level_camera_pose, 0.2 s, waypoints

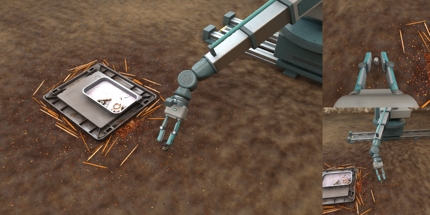R -16 846 723, -39 59 -71, -88 0 48, 25. Camera 898, -3 69 72, 100 4 0
R496711431461559429412500548025

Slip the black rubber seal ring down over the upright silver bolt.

R496718431460559430413500549020
